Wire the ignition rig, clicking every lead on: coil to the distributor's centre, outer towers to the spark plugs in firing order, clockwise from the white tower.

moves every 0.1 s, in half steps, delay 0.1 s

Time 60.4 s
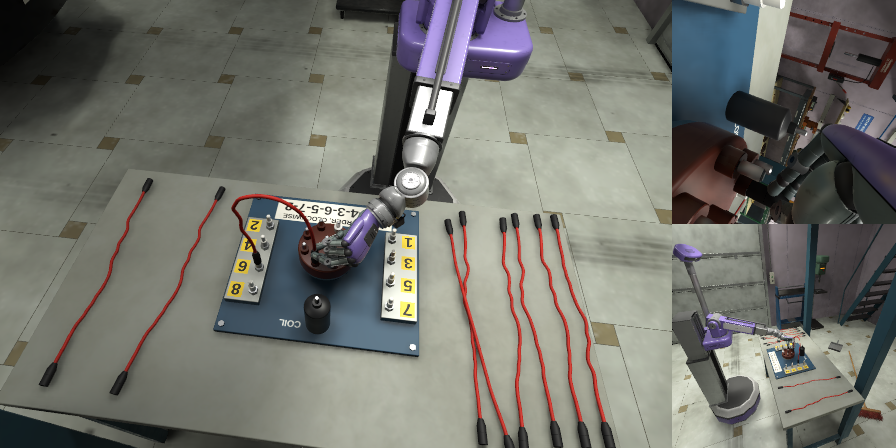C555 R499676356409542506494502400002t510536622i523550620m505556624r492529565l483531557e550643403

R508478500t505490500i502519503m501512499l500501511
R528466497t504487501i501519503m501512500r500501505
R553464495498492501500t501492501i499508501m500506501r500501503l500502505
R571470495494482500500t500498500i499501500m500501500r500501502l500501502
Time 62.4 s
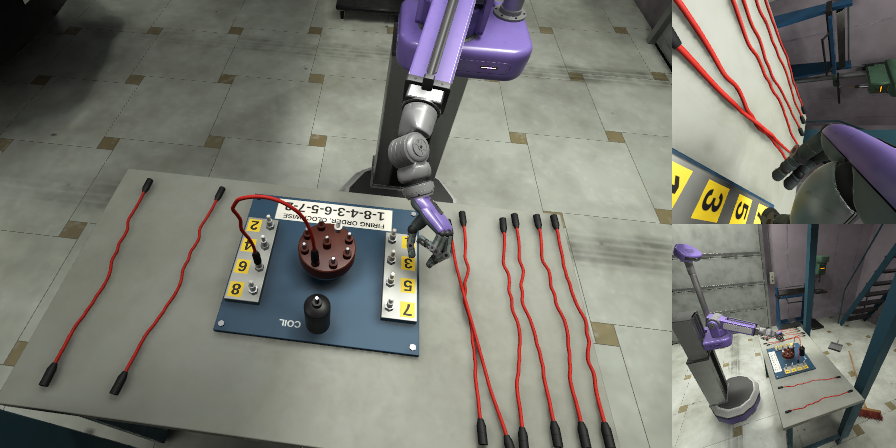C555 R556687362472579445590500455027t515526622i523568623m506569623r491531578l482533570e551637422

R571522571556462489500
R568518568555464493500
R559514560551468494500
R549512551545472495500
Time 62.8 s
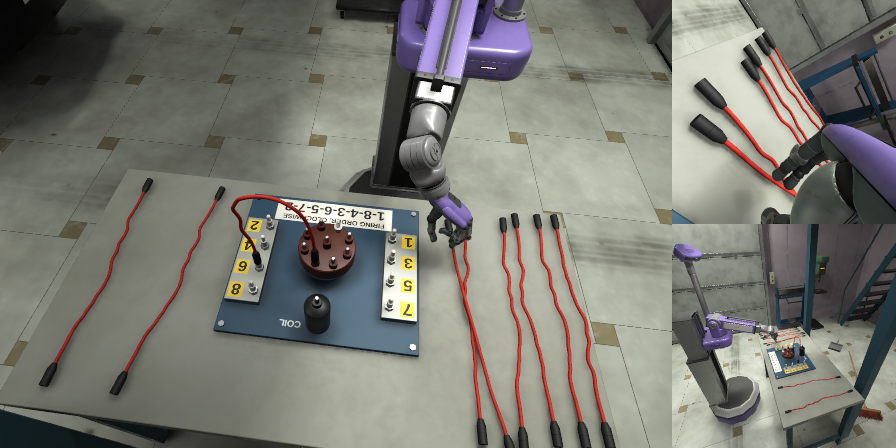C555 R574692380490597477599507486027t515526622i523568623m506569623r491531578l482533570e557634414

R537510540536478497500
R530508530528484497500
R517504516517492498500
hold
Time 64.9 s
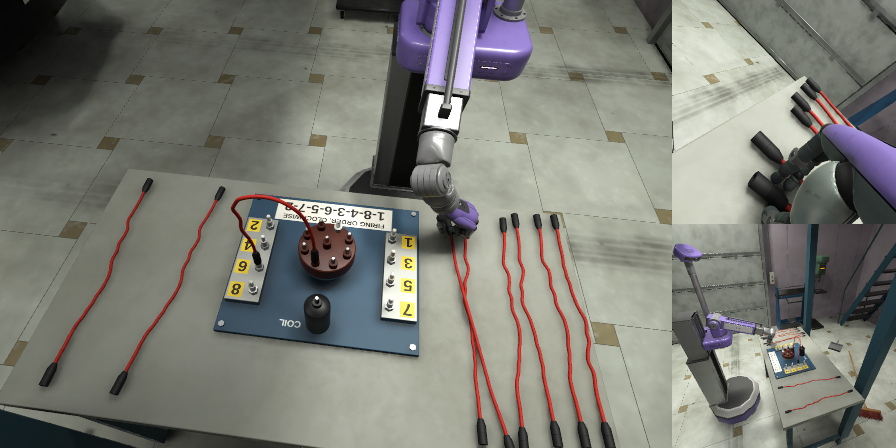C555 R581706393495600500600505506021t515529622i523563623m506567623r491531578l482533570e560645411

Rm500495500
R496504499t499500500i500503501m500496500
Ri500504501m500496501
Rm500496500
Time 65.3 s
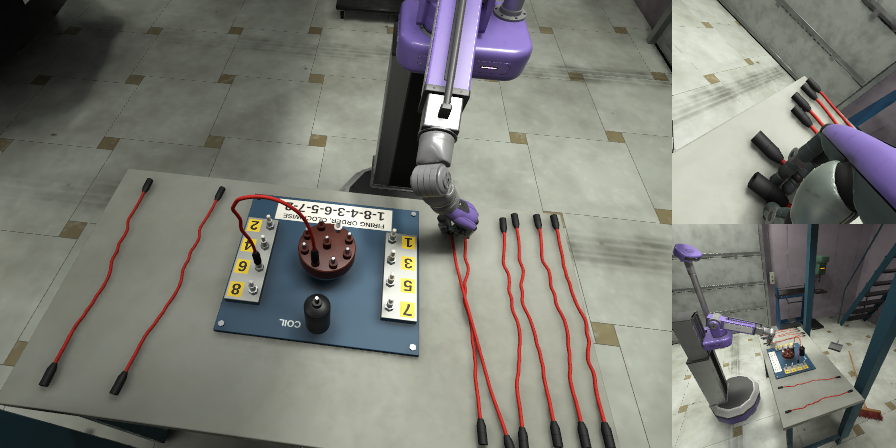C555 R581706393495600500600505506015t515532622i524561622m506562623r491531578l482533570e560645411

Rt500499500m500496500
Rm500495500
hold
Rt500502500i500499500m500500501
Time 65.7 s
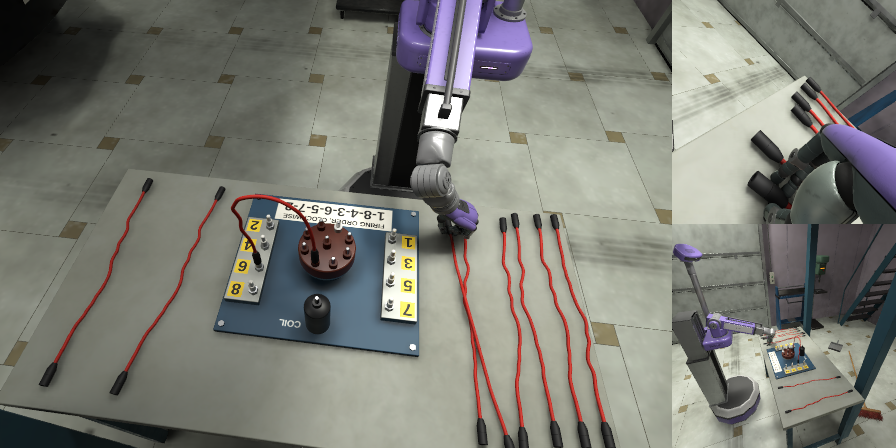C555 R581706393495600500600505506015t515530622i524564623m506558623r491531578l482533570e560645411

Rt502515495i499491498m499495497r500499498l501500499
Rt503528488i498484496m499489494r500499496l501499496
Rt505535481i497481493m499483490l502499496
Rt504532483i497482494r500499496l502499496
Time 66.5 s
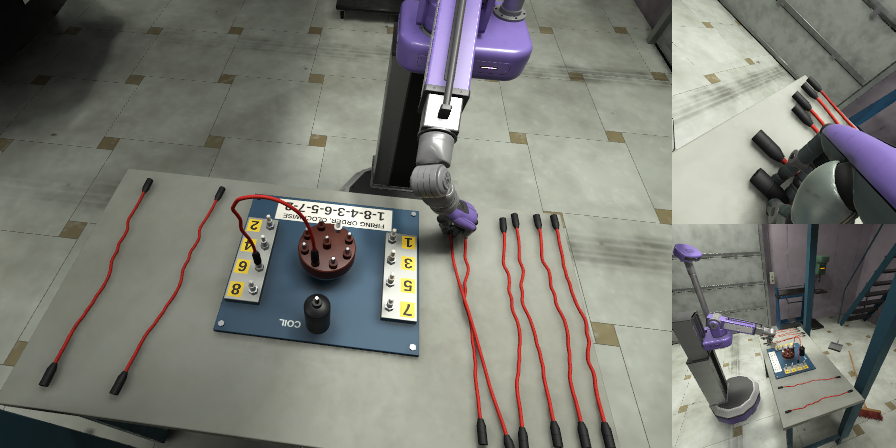C555 R581706393495600500600505506008t515536621i523561622m503556622r492530572l484531563e560645410

hold
Rt505534481m502483491r500499496l500500498
R498498500r500499496l500500498
R498480501
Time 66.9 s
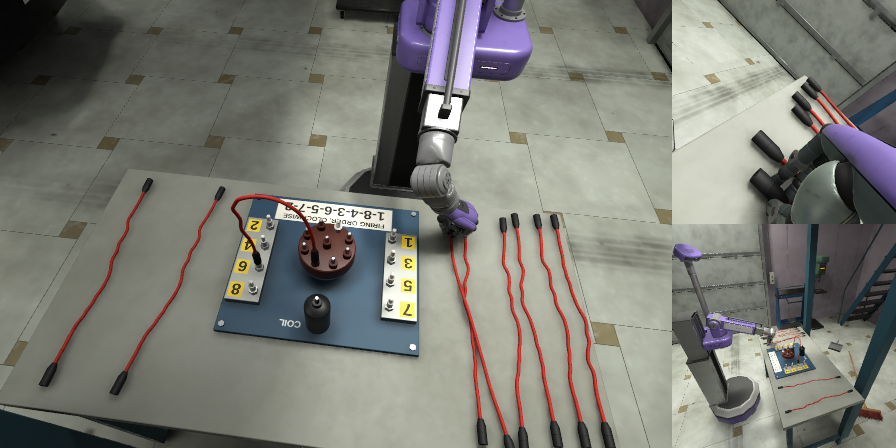C555 R581706393495600500600505506008t515535621i523560622m503556622r492529569l483530559e560645410

R496458501498500500500t505532484i498482494m501484492r500500496l500501498
R482440498488500497500t503525489i498486496m501487494
R465436491476502496500t503526489i498485496
R447442481465502493500t503528487i496484495m499484493r500501498
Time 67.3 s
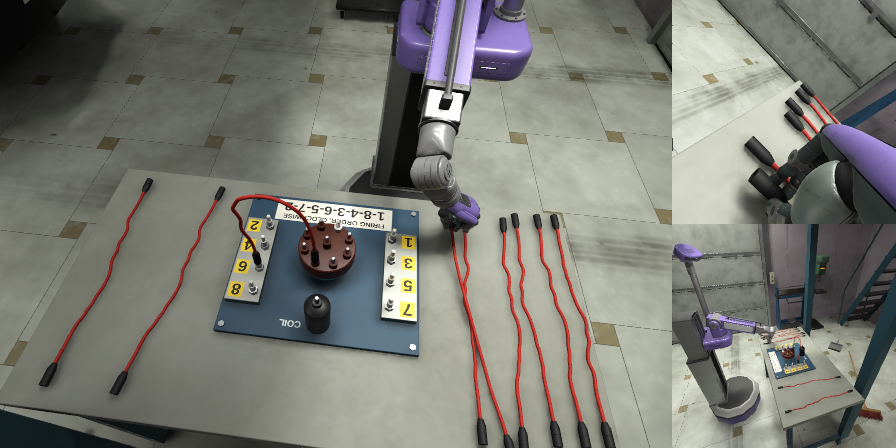C555 R578696392496600494600504505008t515535621i524560622m506556623r492528565l483531556e557636414

R433452471457504491500t504532484i497483494m500483491r500501498
R426458467451504490500t505536481i496481493m499481490
R424460465451504492500t505538479i496481493m497481489
R425460463450506496500m499480489l501500501
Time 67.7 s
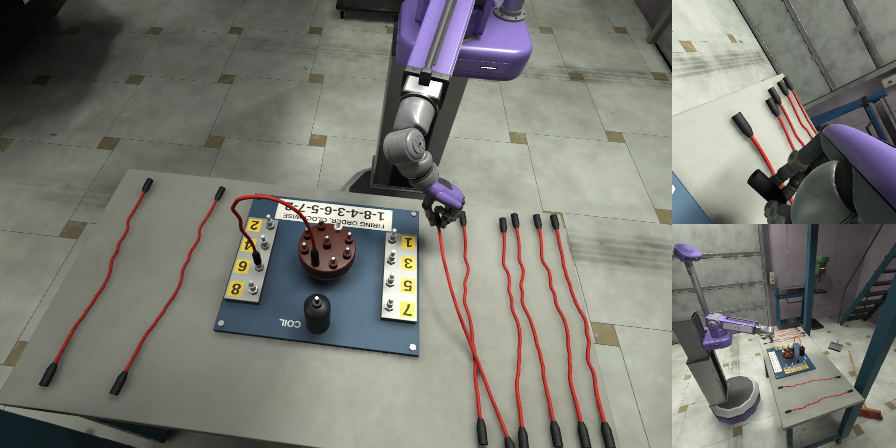C555 R566687386502594467600499503008t515534622i524559622m505556623r492529564l483531556e546632420

R426462465451508498500m500481489
R425466469451510498500
R424468475452512501500
R422472481454514503500
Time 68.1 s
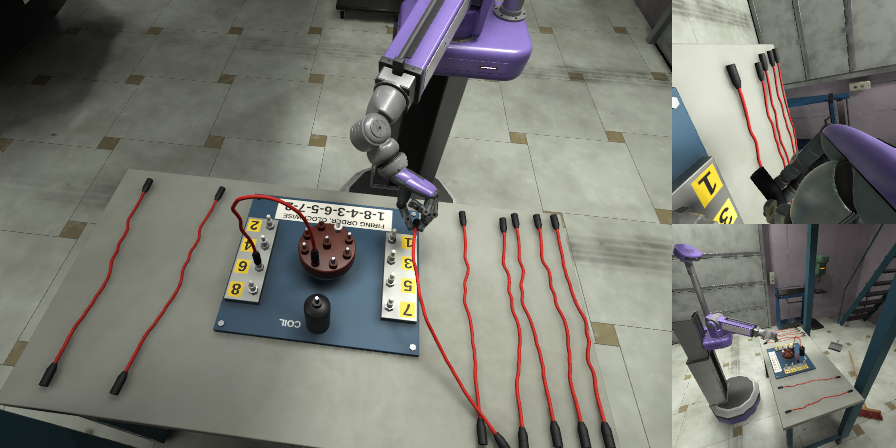C555 R549678376502574433600495497007t517534622i519559622m506554623r492529564l483531556e530633429

R423474485455514505500
R420474488455516507500
R421474493456520510500
R422478497458522512500
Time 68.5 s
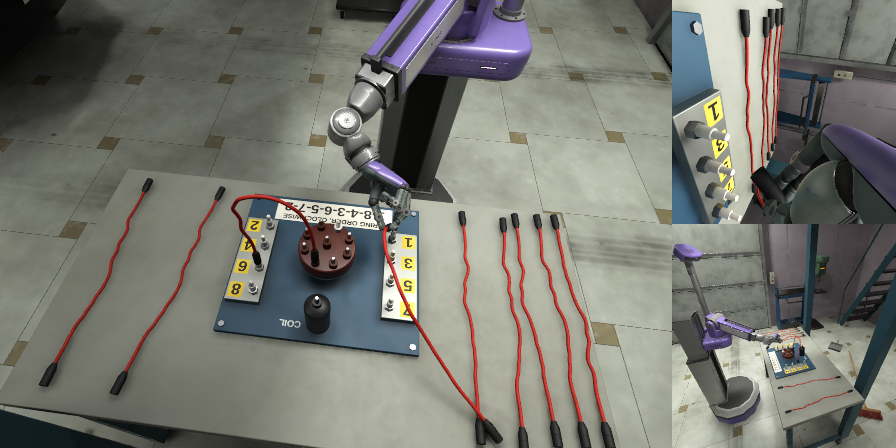C555 R534672372493551415599496490007t517534622i519559622m506554623r492529564l483531556e523636435

R424480498462522513500
R427484496464522512500
R431488497467522510500
R437492497470520511500
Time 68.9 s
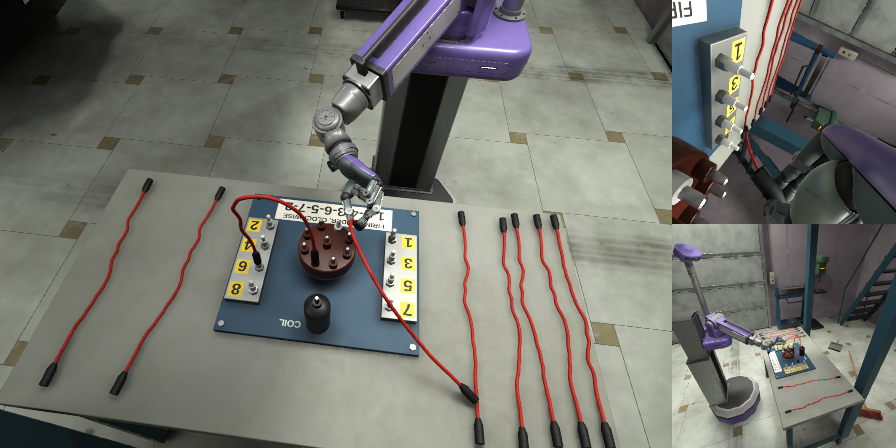C555 R515666370474521406596499473007t517534622i519559622m506554623r492529564l483531556e515644442

R450498496477516509500
R461512492484512506500t503535482i501481494m499484491
R473524491491508504500t502528487i502485495m500487493
R487518493495504503500
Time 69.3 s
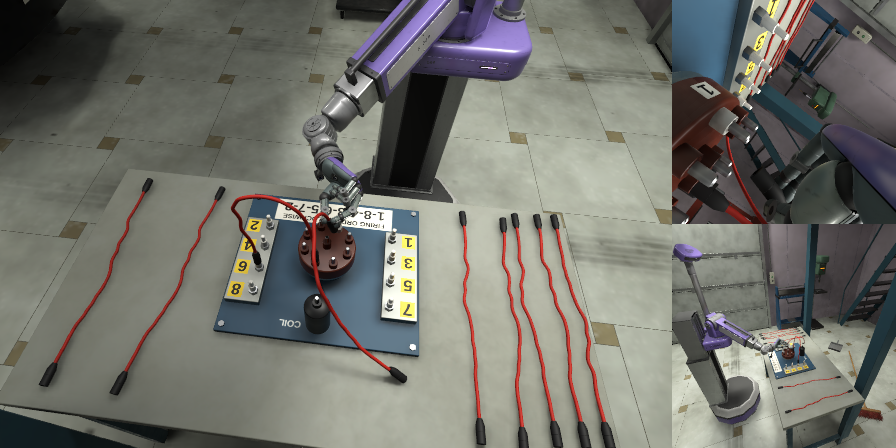C555 R505666369464506407593499464008t517534622i521559622m506554623r492529564l483531556e512649442

R496506499498502501500t502530486m497486493
Rt502532486i496486495m496485493
R502498500
hold
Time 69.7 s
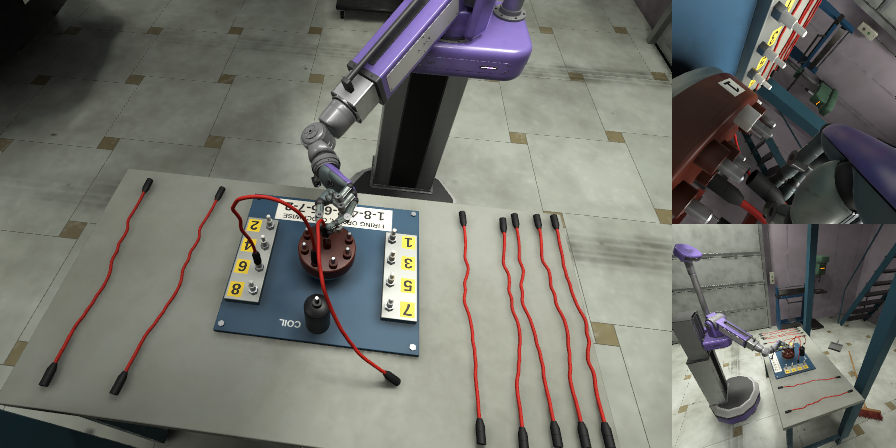C555 R503668368462504408592500462008t515533623i524558622m505555623r492529564l483531556e512652441

hold
hold
R502500499
hold
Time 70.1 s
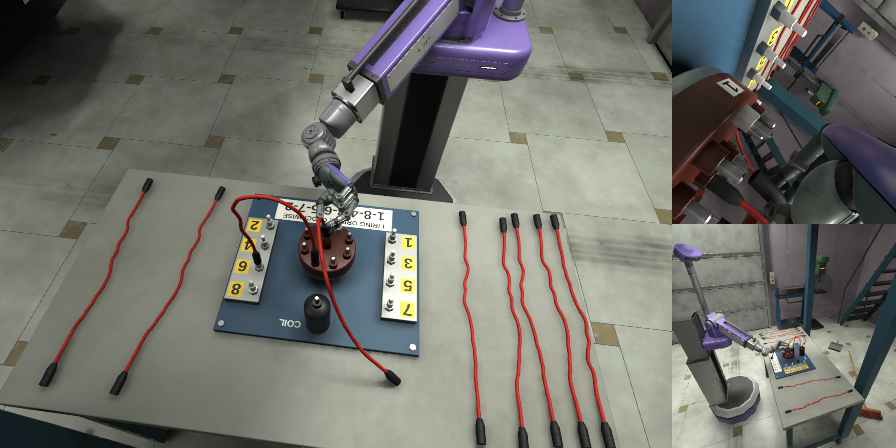C555 R503668368462504408592500462008t515534623i523558622m502554623r492529564l483531556e512652441

hold
hold
R498500501
R498502500
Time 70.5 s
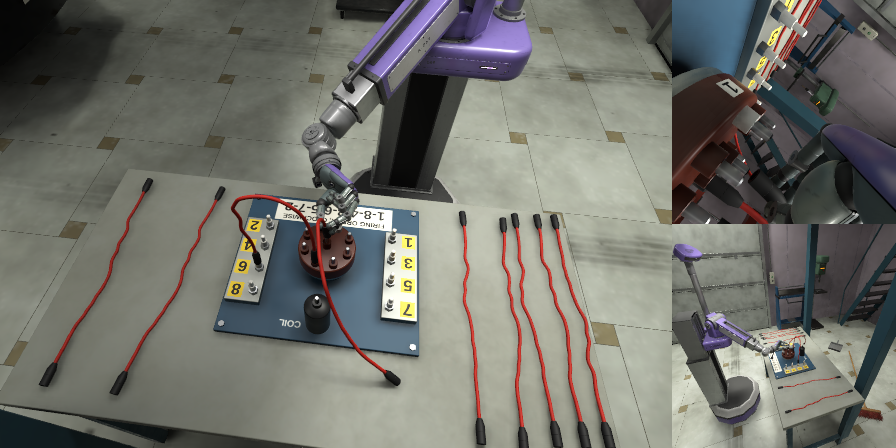C555 R503669368462504408592500462008t515534623i523558622m502554623r492529564l483531556e512652441

R500504500
R500506500
R500510502
R500512502
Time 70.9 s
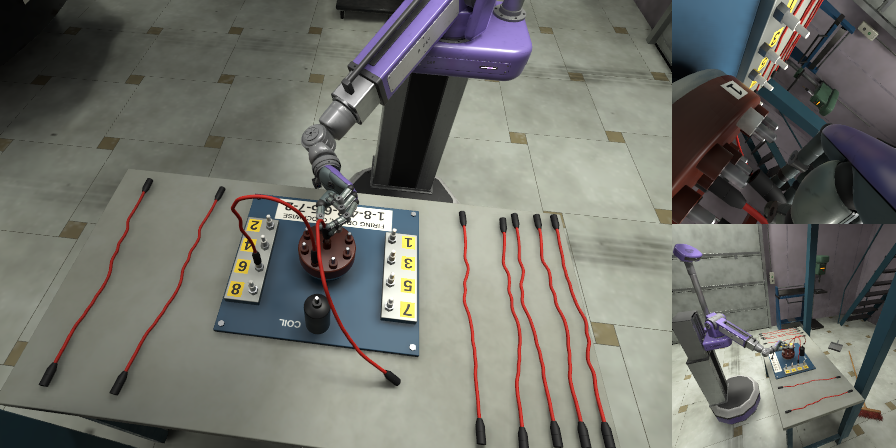C555 R503670368462504408592500462008t515534623i523558622m502554623r492529564l483531556e512654441

hold
hold
hold
hold
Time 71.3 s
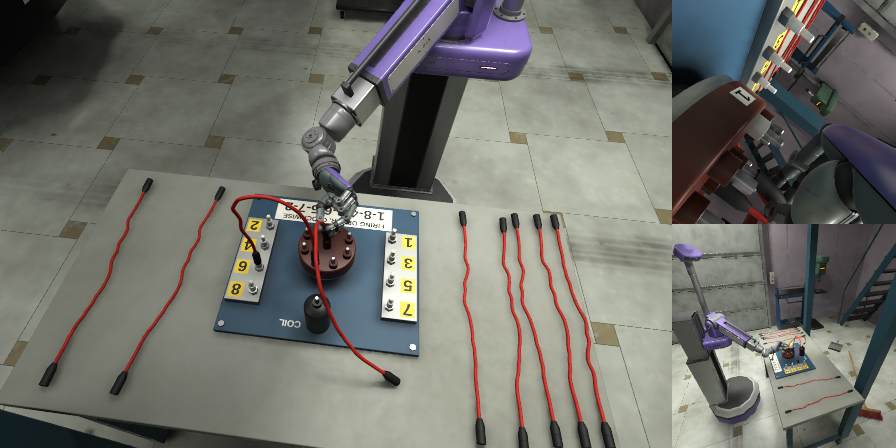C555 R503671368462504408592500462008t515534623i523559622m502554623r492529564l483531556e512655441

hold
hold
R501506502500496500500t505535482i498482494m503483491
R502512507500492500500t507545472i496476490m502477486
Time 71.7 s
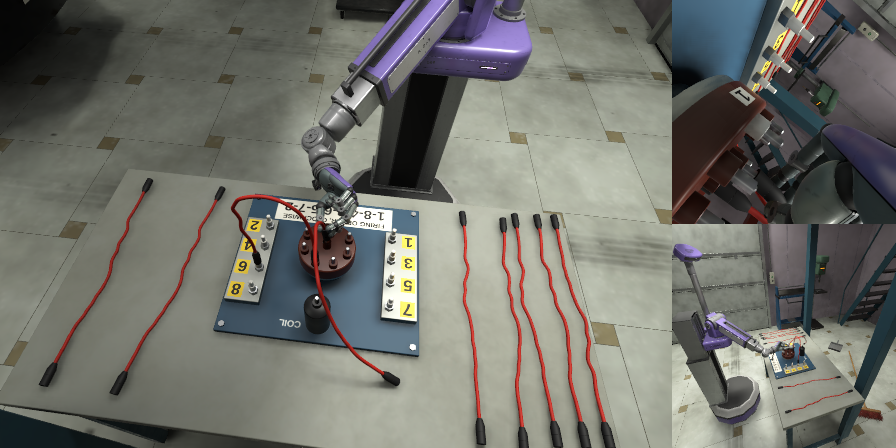C555 R503671368462504407593500462008t515534623i523558622m502554623r492529564l483531556e511655441

R502518507t508548467i495474488m501475484
R499526506t509553460i492471486m498471480
R497526503t511556454i492468484m497469478
R496530501502498500500t512557451i492467482m497468476
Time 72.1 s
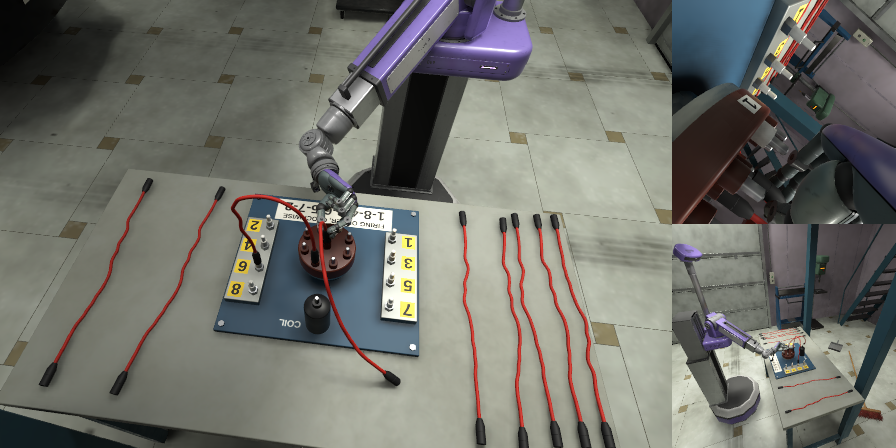C555 R503673369465503406594499465007t515534623i524558622m506554623r492529564l483531556e510657441

R491532504504490501500t513557450m497467476
R486528505504486499500i492467482
R489530503504498499500
R494530500504514499500
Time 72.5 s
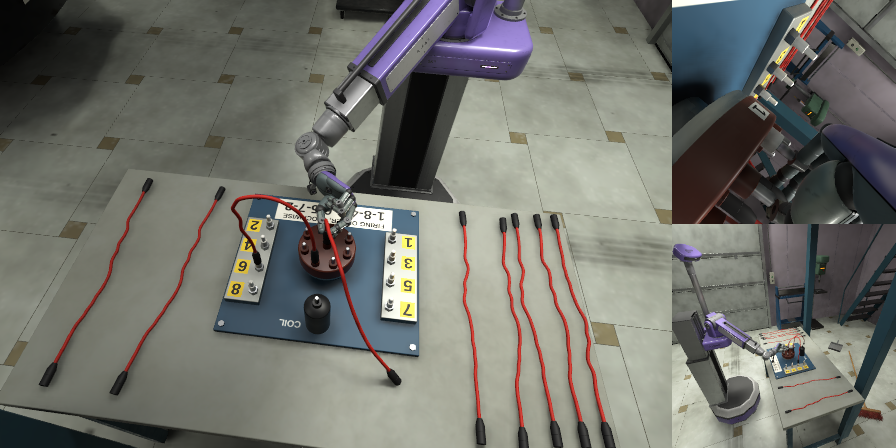C555 R504675369471502404596500471007t512534623i524558622m506555624r492529564l483531556e507659440

R497528497504524499500i492466481m497465474
R497526495506522500500
R492526498506506500500
R485524501504492499500
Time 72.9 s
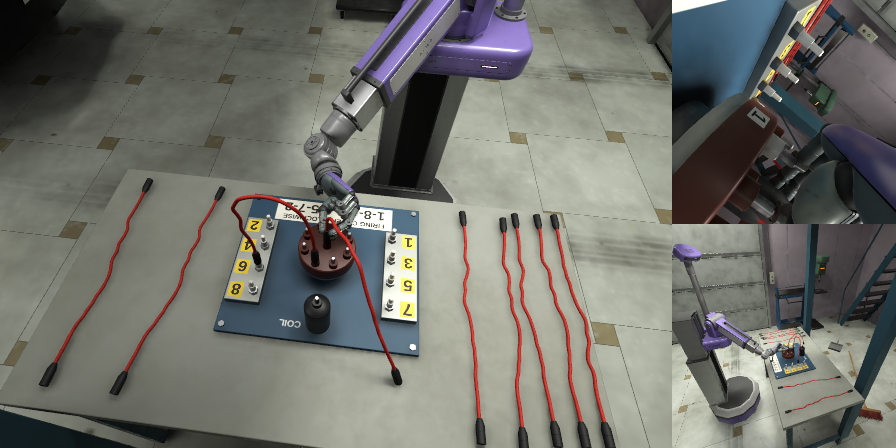C555 R504676369461501408592499461007t510533623i523556622m506555624r492529564l483531556e513660441

R485524501504492501500
R487522501506498501500
R488522499
hold
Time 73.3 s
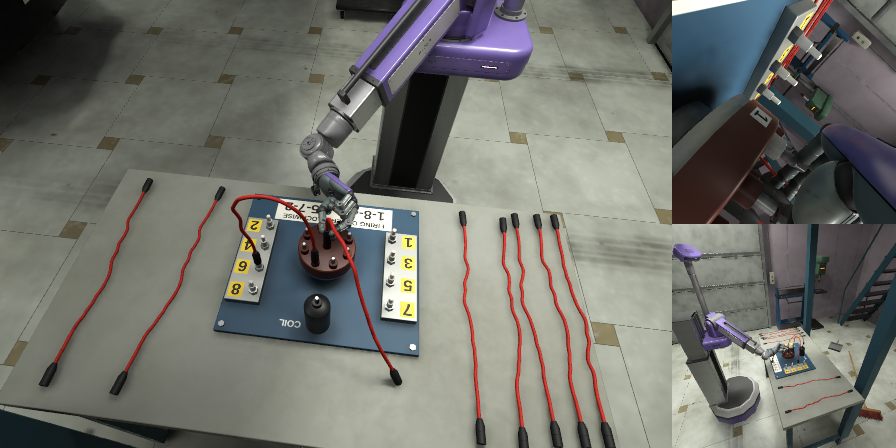C555 R504676369466502406594499466007t509533622i524556622m506555624r492529564l483531556e510660441

hold
hold
hold
R490514500t508537482i496482493m499480490r500500499
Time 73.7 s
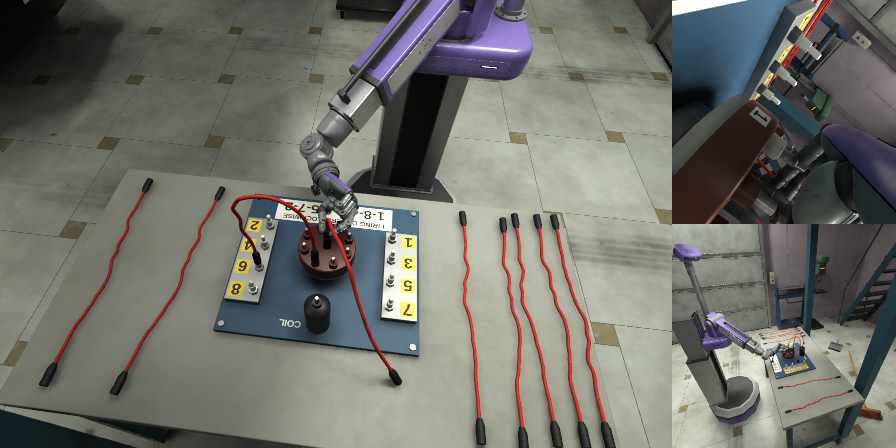C555 R504676369466502406594499466007t509533622i524556622m506555624r492529564l483531556e510660441

R494506500t499500500i500499500m500499500r500500501l501500500
R496498501t500499500i501500500m500500499r499500500l499500500
R499486504t500499500i501500500m500500499r500500499l499500500
R504474516t500499499i500499500m500500499r500500499l500500501
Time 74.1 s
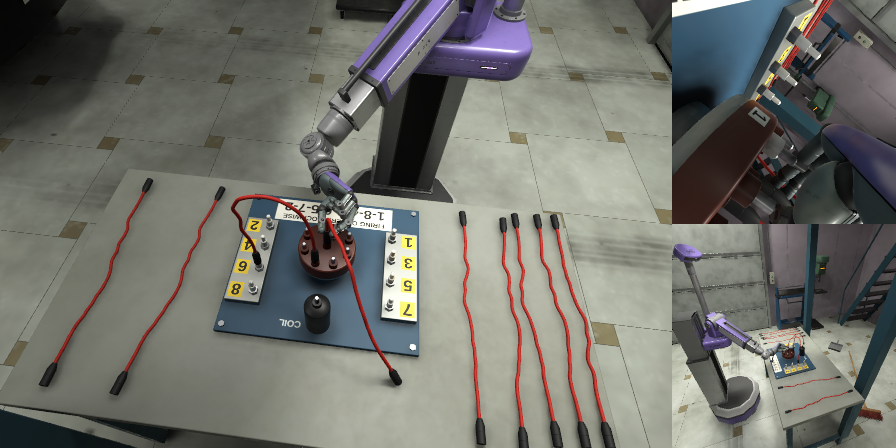C555 R504676369465504406594500465012t509532623i524559622m506558625r492529564l483531556e511658442

R512464528500500498500i499500500l501500500
R534466531501500494500t501495500i500503501m499504500r500500501l501500501
R555476520505502487500t503496500i500508501m500507499r499501507l500500506
R569496480512508478500t505495500i500510501m500509499r499501506l500500507
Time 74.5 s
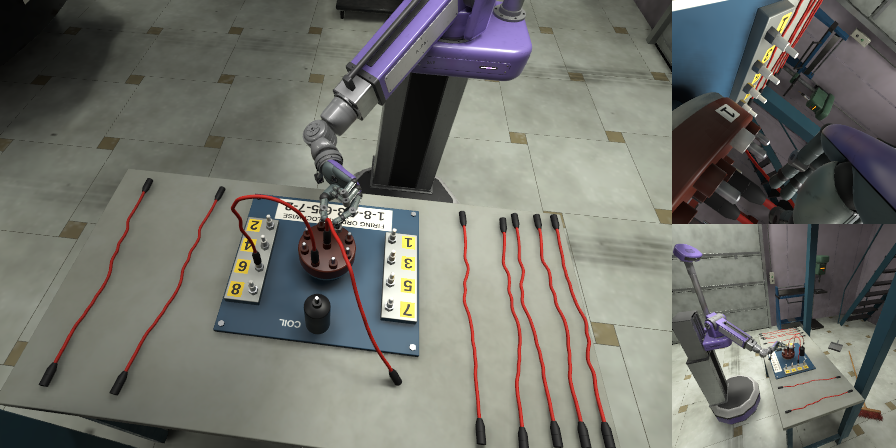C555 R509669374465506406594498465016t509529622i524561622m505559624r492529565l483531556e517651447

R573512438519514472500i500509500m501508499l499501510
R564514417522522470500t503498500i500505500r500500506l500500504
R553508412523528473500t502500500i500501500r500500505l500500506
R542504414523534475500i500499500r500501504l500500505
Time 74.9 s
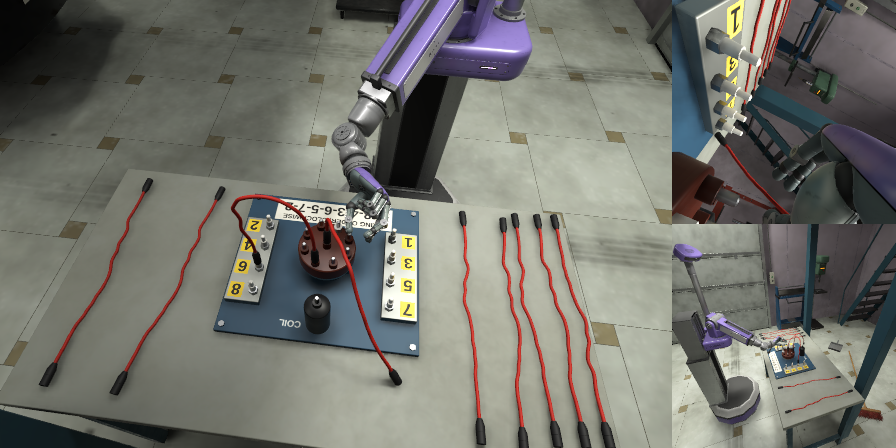C555 R521671364458523412588487455028t514526622i524570623m506568623r492530572l482531565e529649439

R537502417522536477500r500501503
R534502422520538478500r500501502
R531502423515540481500l500501502
R531506425510542484500
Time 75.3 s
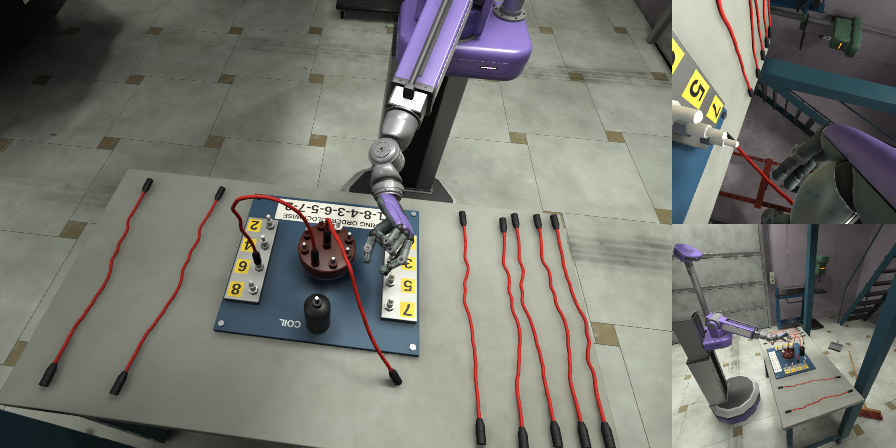C555 R529673347444545431570482431028t515526622i524569623m506569623r492531577l482531569e544643422

R531510425508544485500
R533516426506546485500
R531518423501548488500
R532522419496552491500
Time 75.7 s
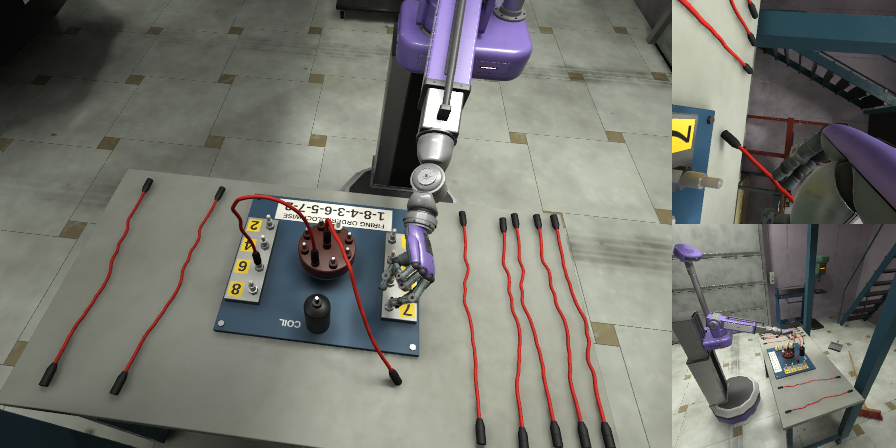C555 R536677330430558458538481410028t515526622i524569623m506569623r492531578l482532570e564643397

R533528417492556492500
R528532420487556493500
R522536427487554495500
R513534441489546495500
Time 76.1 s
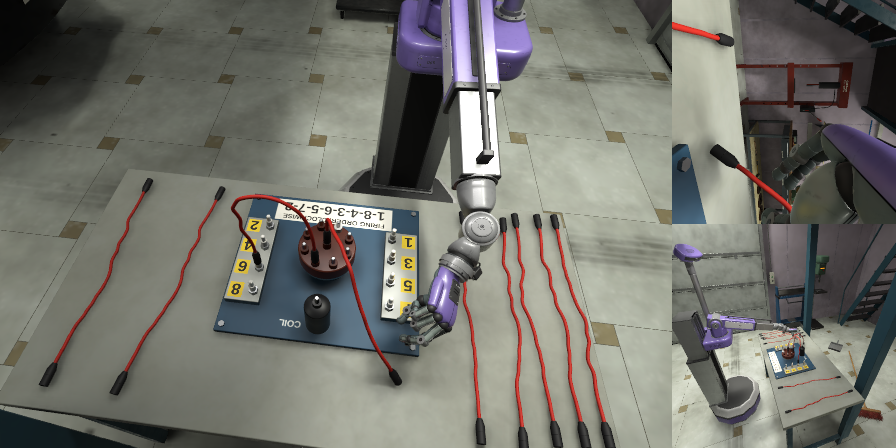C555 R542682316423561481504475403028t515526622i524569623m506569623r492531578l482532570e577648377

R506530452490538498500
R500522465492528498500
R500516475494520499500
R499508487496512499500
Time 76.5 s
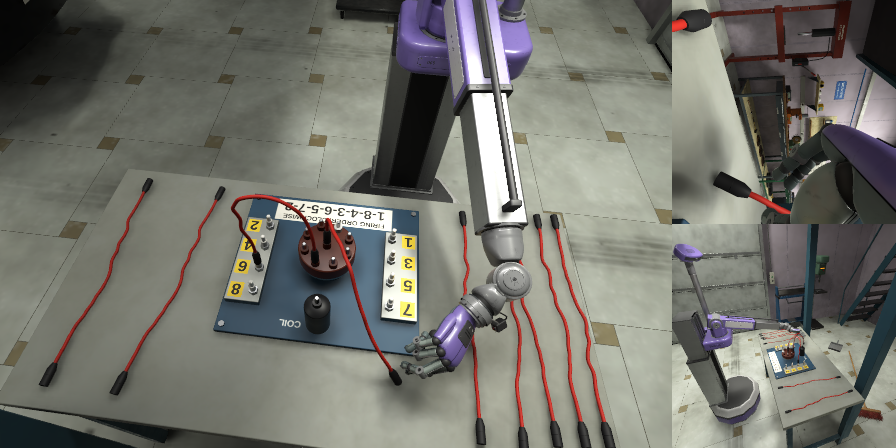C555 R544689306422562499475468408028t515526622i524569623m506569623r492531578l482532570e586656357

R499502498
hold
hold
hold
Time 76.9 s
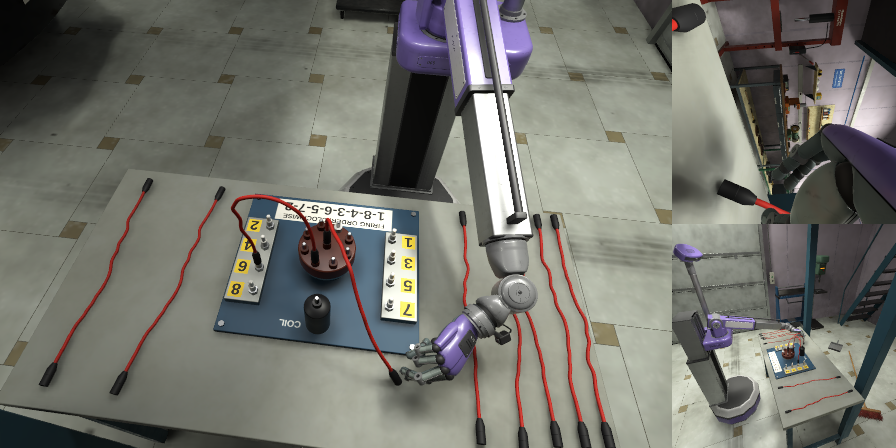C555 R544691304422562503470467410028t515526622i524569623m506569623r492531578l482532570e588658354

hold
R497498503
hold
R497496503
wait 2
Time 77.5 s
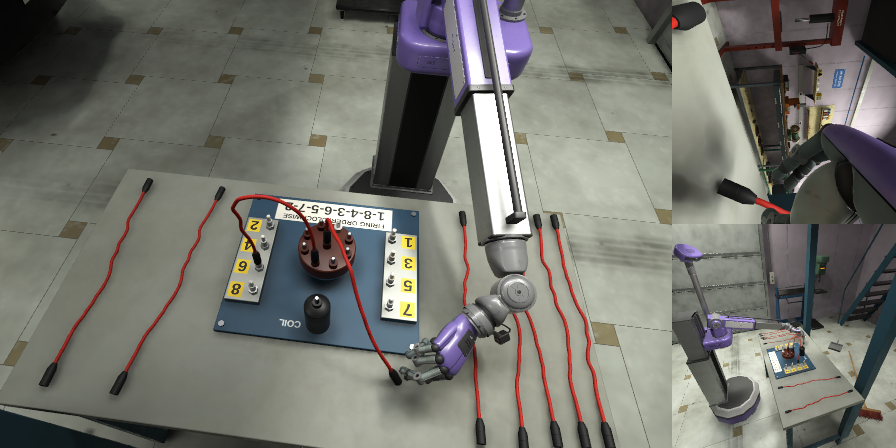C555 R544691305422562503471467410028t515526622i524569623m506569623r492531578l482532570e587658354

hold
R497510495512502503500
R495520488521504507500
R493526486527504509500
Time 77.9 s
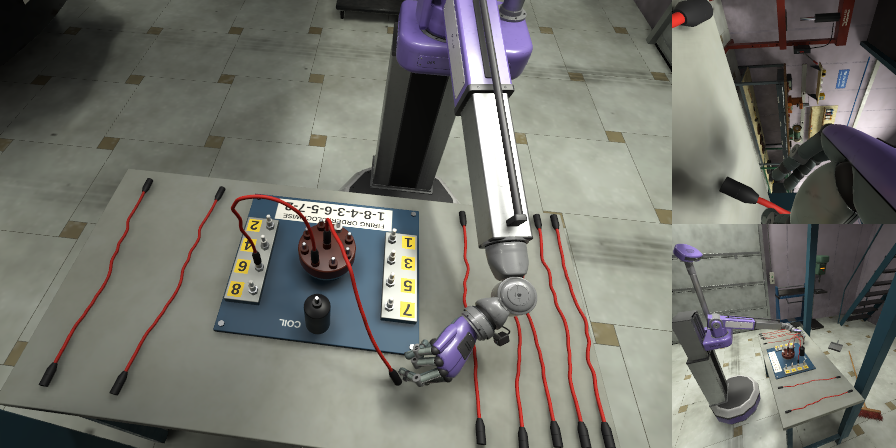C555 R543692304421561507470471409028t515526622i524569623m506569623r492531578l482532570e587658352

R493526488525504506500
R483526494516504504500
R475526502
R476520506
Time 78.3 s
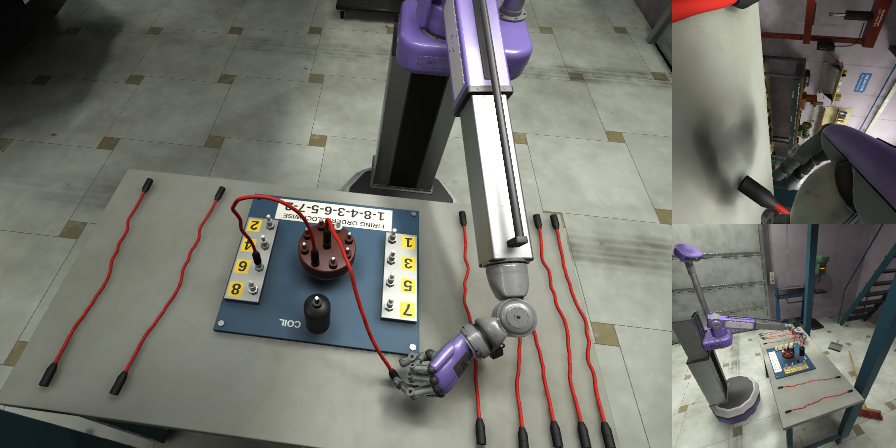C555 R540699302419555518468483407028t515526622i524569623m506569623r492531578l482532570e586664344

R482512506
R489506503
hold
hold
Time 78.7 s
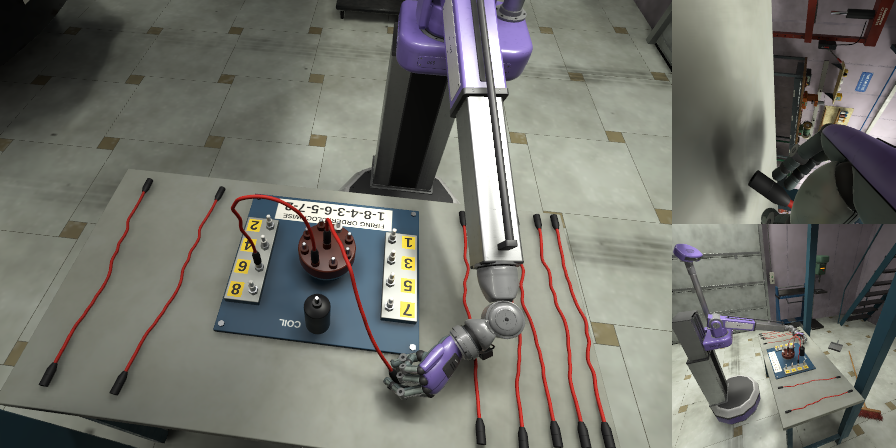C555 R537701302419556517469483407028t515526622i524569623m506569623r492531578l482532570e584666345

hold
Rt500504500i500495500m500496500
Rt500505500i500493500m500494500
Rt500505500i500493499
Rt500505500i500494499m500494500
Rt500505500i500496499m500494500
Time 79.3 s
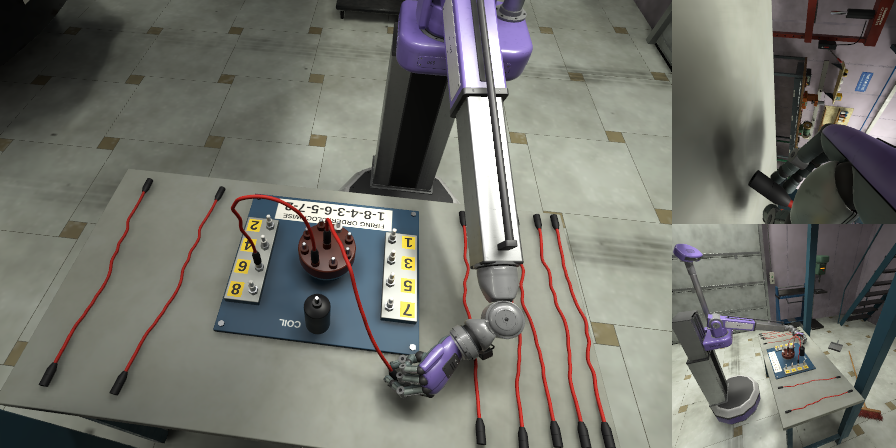C555 R537701302419556517468483407017t515531622i524562623m506563623r492531578l482532570e584666345

Rt500502500i500499500m500494500
Rt500499500i500503501m500494500
Rt500503499i500502500m500499499
Rt501514495i499496499m500495497r500500498l501500499
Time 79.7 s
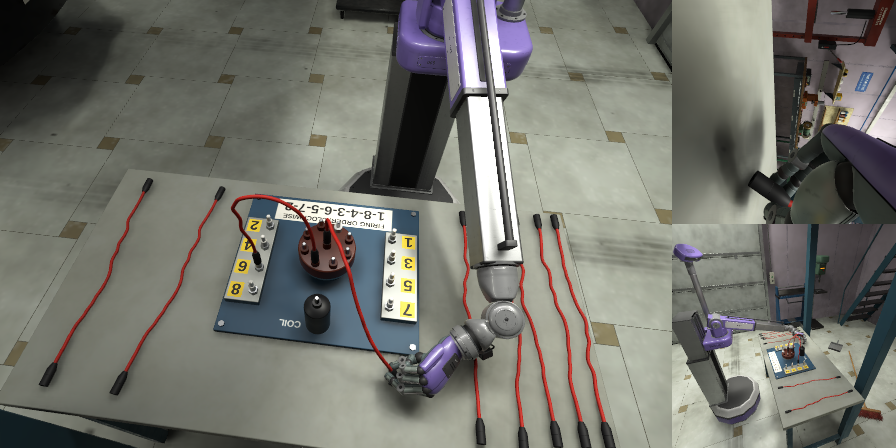C555 R537701302419556517468483407013t515532623i524562623m506558624r492531578l482532570e584666345

Rt503525490i498490498m499491495r500499496l502499497
Rt502521491m499490495l502499496
Rt502518493i498489497m499490495r500499496l502499496
Rt502518492i499490497r500499496l502500496
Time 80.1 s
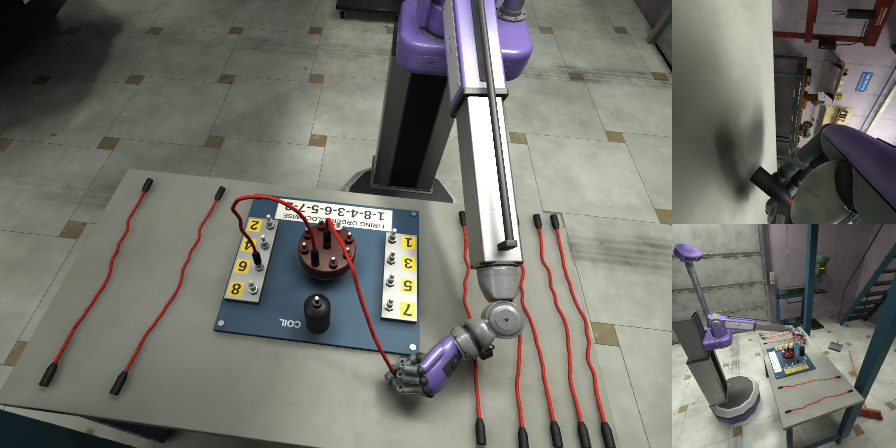C555 R537701302419556517468483407009t516536621i523562623m506558623r492530575l483531567e584666345

Rr500499496l501499496
Rr500499496l501499496
Rm500490496r500499496l501499496
Rr500499496
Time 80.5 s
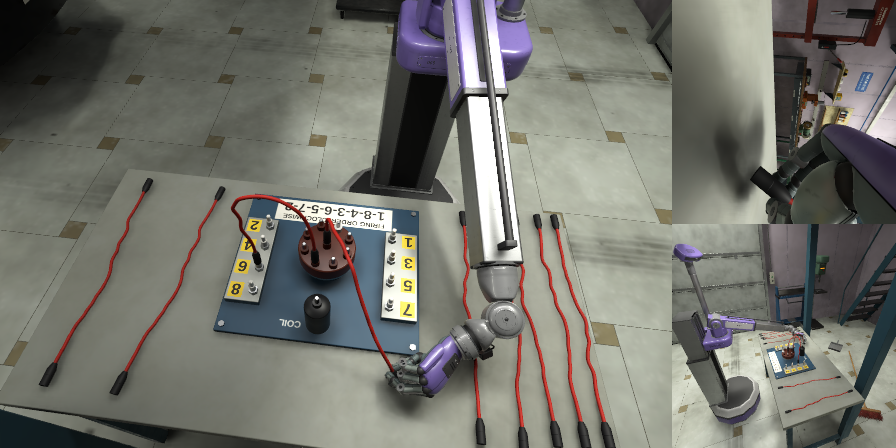C555 R537701302419556517468483407008t516536621i524562623m505557622r492529571l484530562e584666345

Rr500499496
Rr500499496l500501499
hold
R497486503
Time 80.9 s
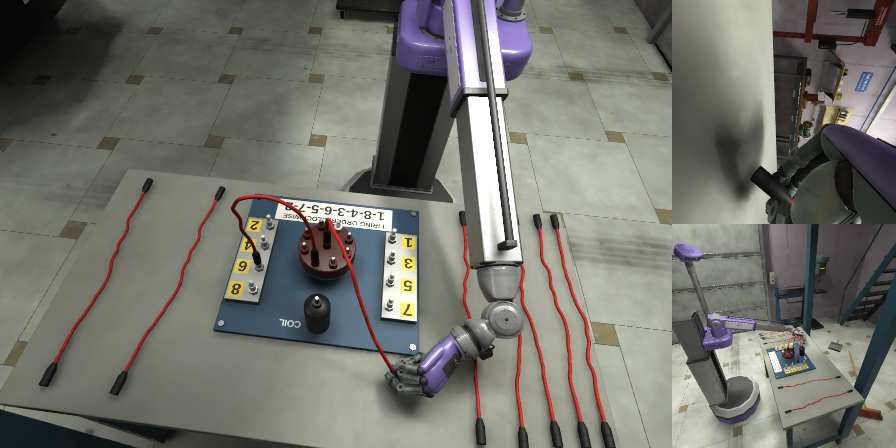C555 R537701302419556517468483407008t516536621i524562622m506557623r492528567l484530558e584666345

R497464503r500500497l500501499
R487444511501498502500
R471430524504498507500
R452426537509498515500
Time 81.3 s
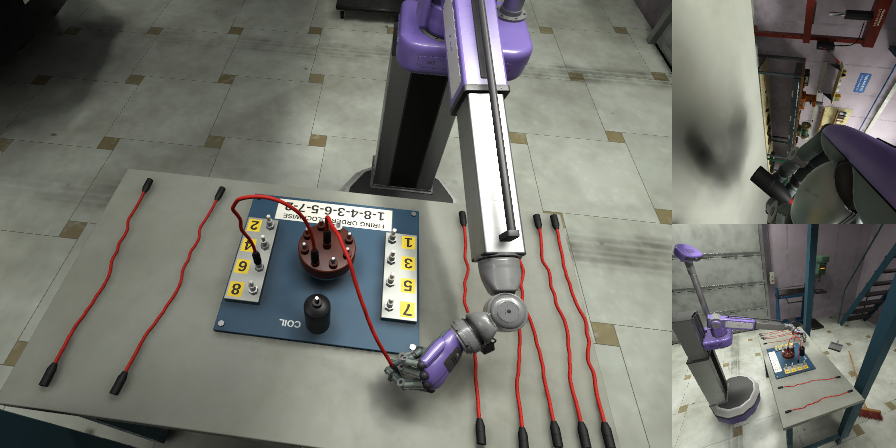C555 R536693304418554517470484406008t516536621i524562622m506557623r492528565l483531557e583660346

R436428550513496522500
R428432556517496525500t502520492i498489498m500489495r499501498
R425436560518496527500t502522490i498488497m499488494
R425436560518496527500t502520491i498489497m499489494
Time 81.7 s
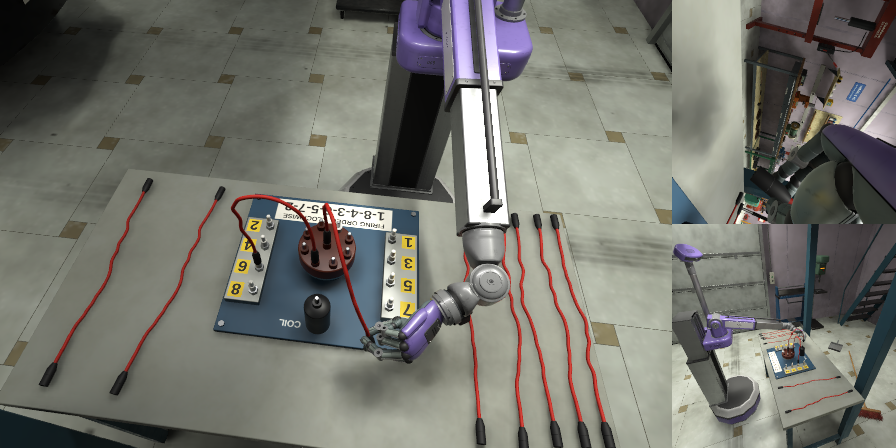C555 R522678314410539520474489404008t516536621i524562623m507557623r492528564l483531557e575651355

R428438558518498525500t502520492m499489495
R433444555517498525500t502519492
R441456547513498522500t502520491
R449474539511498515500t503523490i499487497m499488494
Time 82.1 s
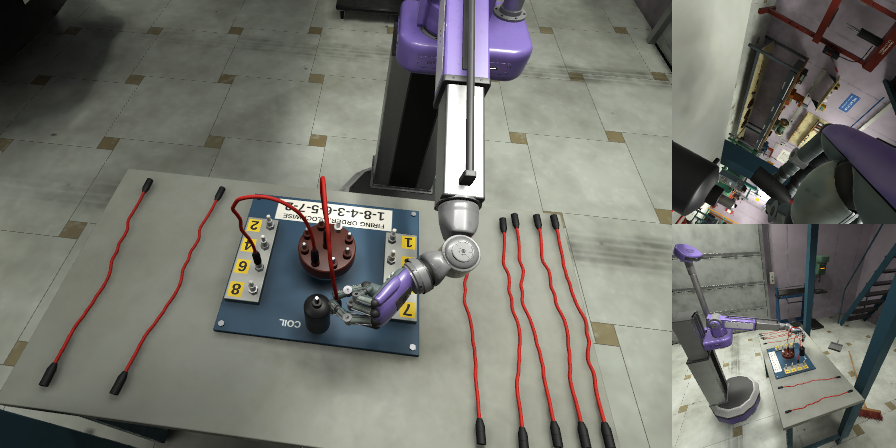C555 R505664327404518521478497402008t516536621i523562623m506557623r492529564l483531557e562645368

R460498527508500510500t502519492i499490497m499490495
R475510518504500507500
R490506508
R497500503
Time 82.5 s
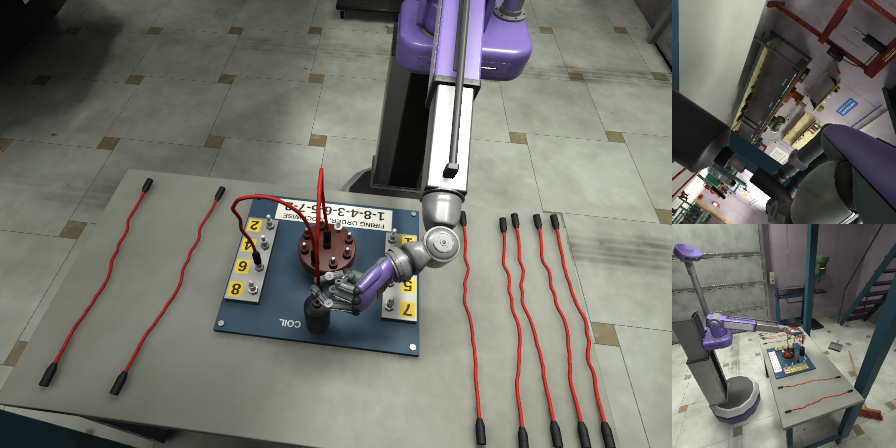C555 R500664331403512521479500402008t515536621i524562623m505556623r492529564l483531557e557647371

hold
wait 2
R501502504
R500506506
R499508504
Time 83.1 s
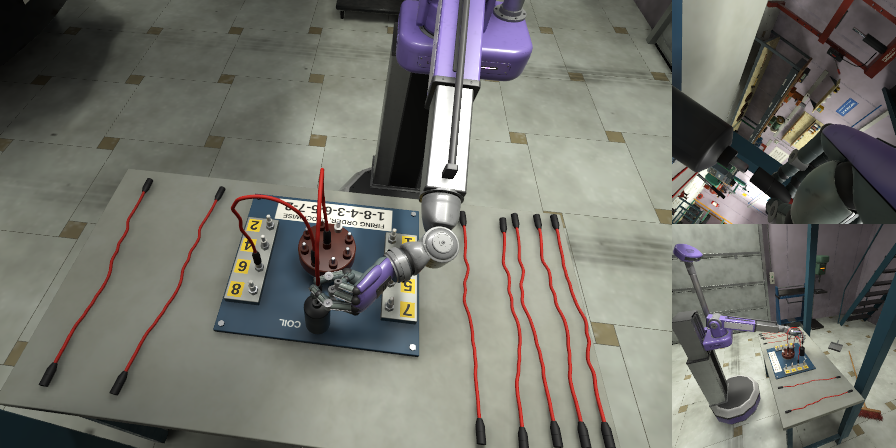C555 R500665331403512521479500402008t515536621i524562623m505556623r492529564l483531557e557648371

R500508502
R500508502
R500508502
R500506502
